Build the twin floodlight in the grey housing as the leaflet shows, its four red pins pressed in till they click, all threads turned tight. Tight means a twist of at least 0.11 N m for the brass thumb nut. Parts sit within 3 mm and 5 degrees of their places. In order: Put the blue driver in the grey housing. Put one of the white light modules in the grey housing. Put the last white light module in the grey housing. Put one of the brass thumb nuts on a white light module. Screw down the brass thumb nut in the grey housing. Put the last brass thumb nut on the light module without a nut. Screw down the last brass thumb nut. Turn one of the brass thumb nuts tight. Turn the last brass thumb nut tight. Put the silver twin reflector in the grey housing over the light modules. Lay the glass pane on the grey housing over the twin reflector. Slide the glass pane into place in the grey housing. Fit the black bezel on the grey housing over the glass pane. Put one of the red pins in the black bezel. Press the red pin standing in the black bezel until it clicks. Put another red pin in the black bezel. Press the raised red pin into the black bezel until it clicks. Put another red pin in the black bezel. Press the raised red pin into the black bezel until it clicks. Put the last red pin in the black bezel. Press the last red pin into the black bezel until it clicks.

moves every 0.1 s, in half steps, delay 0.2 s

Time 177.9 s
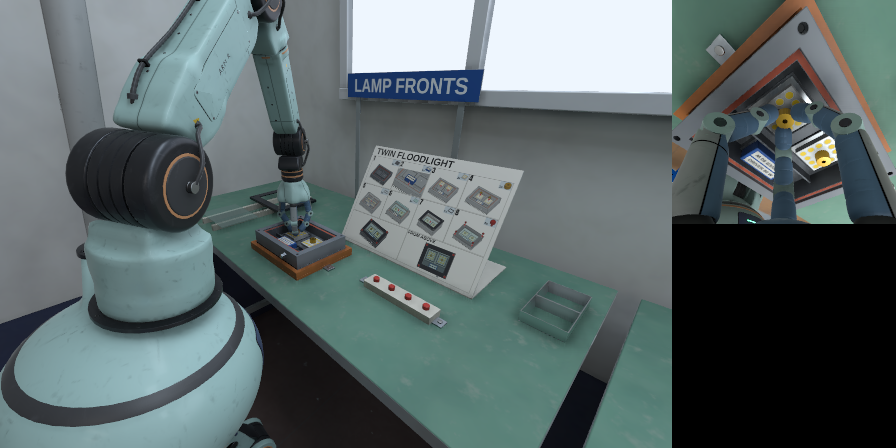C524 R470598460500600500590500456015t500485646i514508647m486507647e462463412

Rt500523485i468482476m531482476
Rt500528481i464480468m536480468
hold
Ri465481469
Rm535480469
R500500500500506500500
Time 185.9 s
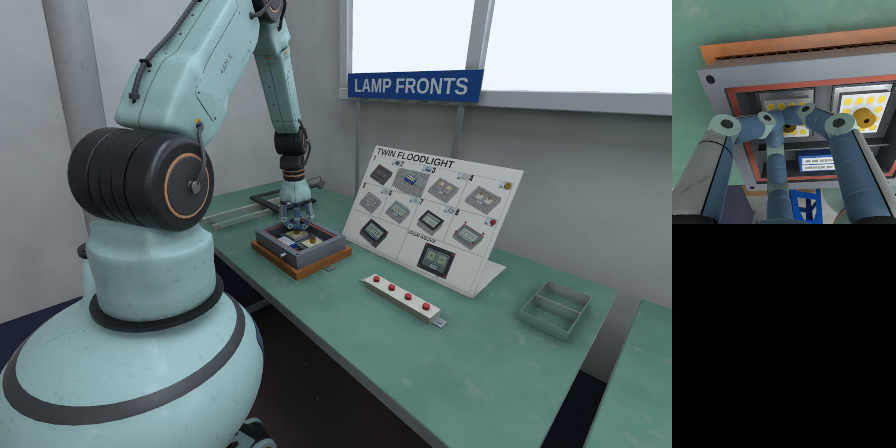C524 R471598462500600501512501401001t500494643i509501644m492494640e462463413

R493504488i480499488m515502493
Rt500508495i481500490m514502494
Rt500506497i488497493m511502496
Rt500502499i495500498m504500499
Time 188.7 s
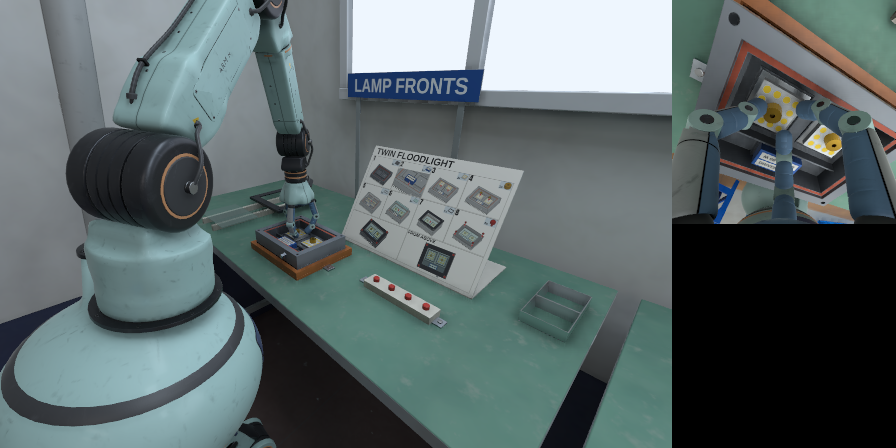C524 R472598458500600501563501422032t500473648i519511647m481511646e463462411

R499502496497534500500t500512496
R498502494498534501500t500513496
R499502493500534500500t500513496
R501502494500534500500t500513495
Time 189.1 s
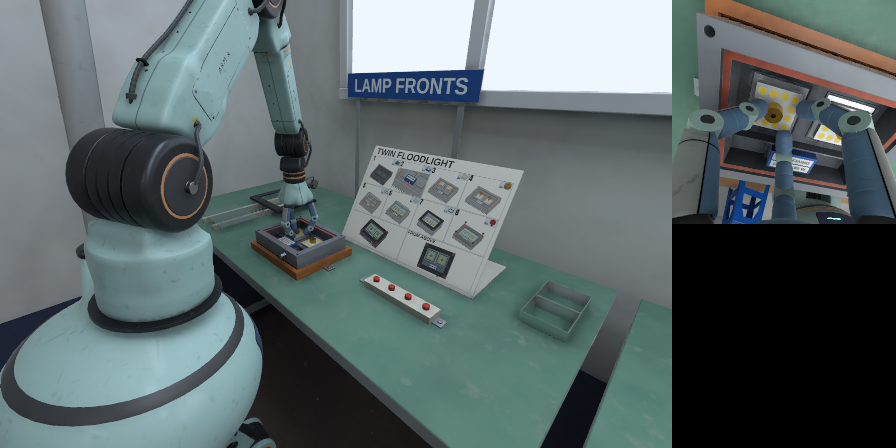C524 R471598457500600500543500410031t500475647i519511647m481511646e463462411

R501502494498534501500t500514495
R501502494497530500500t500514495
R502502493499526498500t500514495
R502502493500516500500t500514495
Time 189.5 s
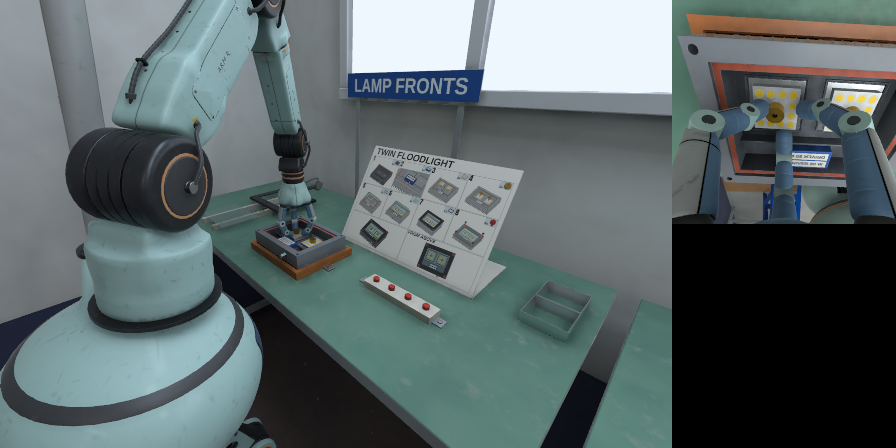C524 R470598457499600500523501403030t500475647i519511647m481511646e462462411

Rt500515494
hold
R503500490497502500500
Rt500515494
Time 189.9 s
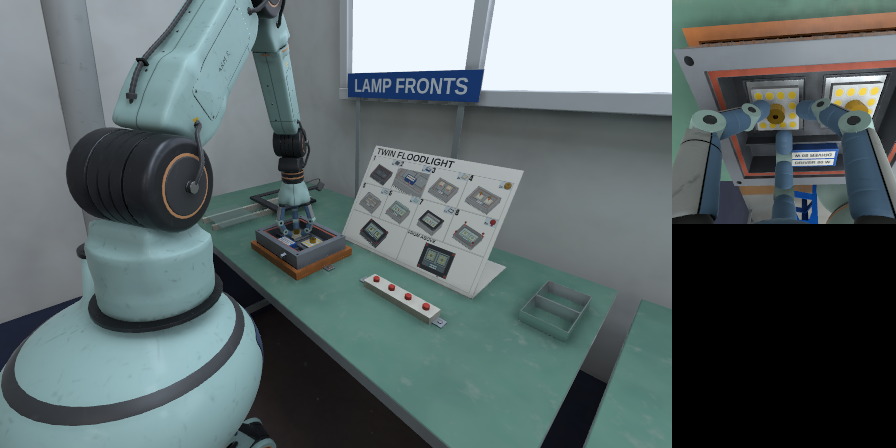C524 R470598458500600501514501401029t500477647i519511647m481511646e462462411

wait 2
R503502490t500516494
hold
R504500489t500516493
R504502489
R504502489t500516493
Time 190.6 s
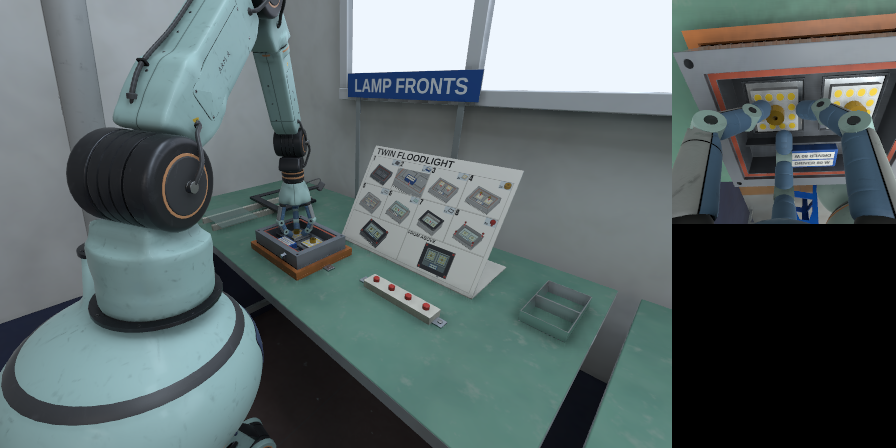C524 R471598458500600501514501401029t500477647i519511647m481511646e462462411

R506500488
Rt500516493
R505502486t500517493
hold
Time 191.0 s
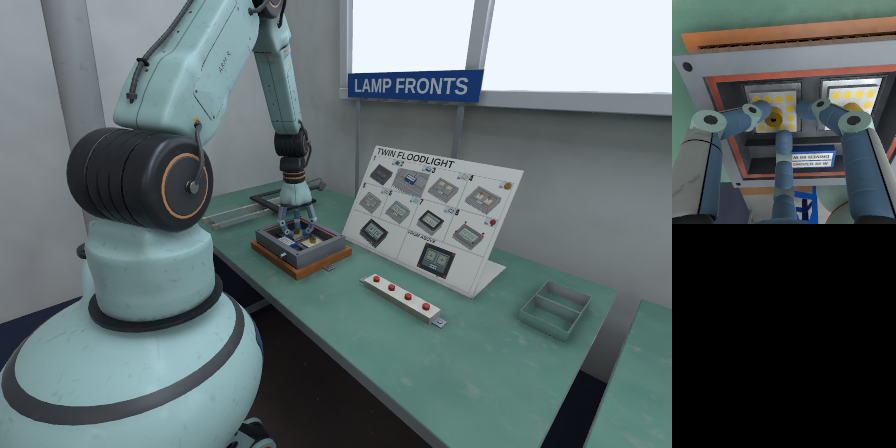C524 R471598458500600501514501401029t500477647i519511647m481511646e463462411

Rt500517492
hold
hold
R501500494
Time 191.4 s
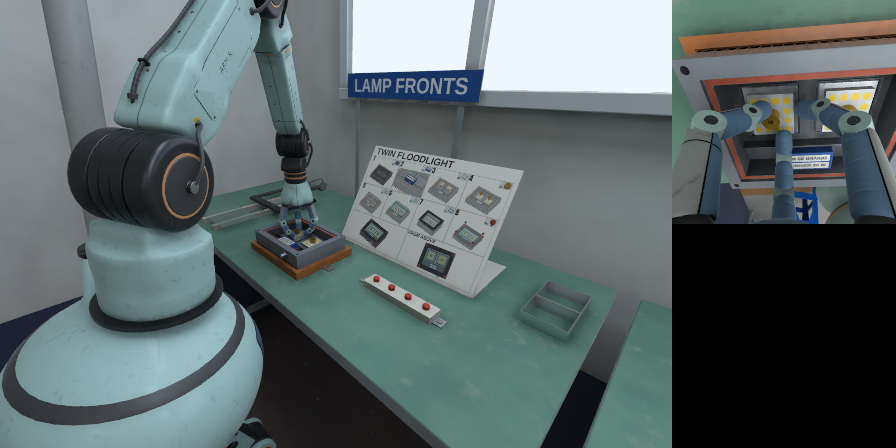C524 R472598458500600501514501401028t500478647i519511647m481511646e463462411

R503500498
R504502502t500515493
R499500506t500513494
R488500507t500510495
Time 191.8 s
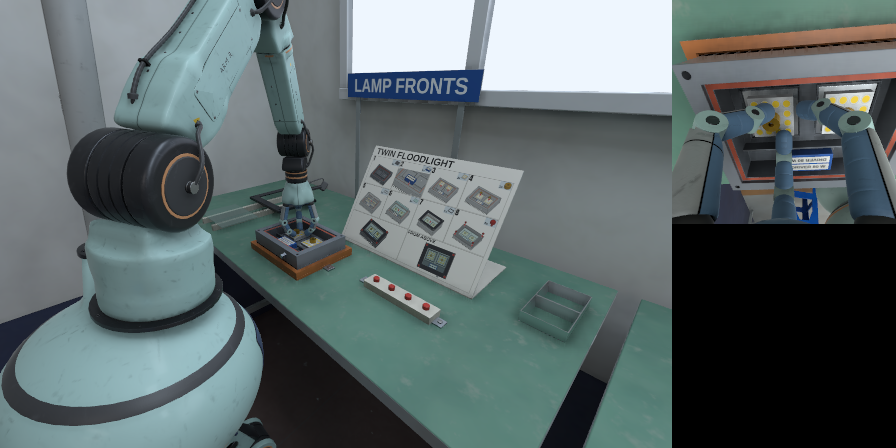C524 R473598458500600500514500401025t500483645i519511647m481511646e463463411

R476500508500492500500t500505498
R478502504500454500500t500500501
R489504499499412498500t500496503
R496506498499394498500t500492504
